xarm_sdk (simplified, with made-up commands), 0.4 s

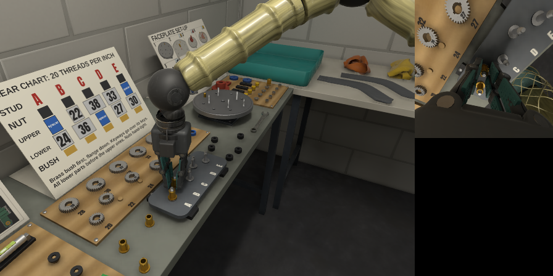R 751 12 48, 0 0 -100, -87 -49 0, 18. Camera 356 402 509, 51 -67 -53, -79 -61 1
arm.set_servo_cartesian([750.7, 12.1, 47.9, 179.8, 0.0, -60.4])
arm.set_gripper_position(139)

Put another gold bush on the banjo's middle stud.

arm.set_servo_cartesian([750.3, 12.5, 63.7, 179.8, 0.0, -59.9])
arm.set_gripper_position(134)
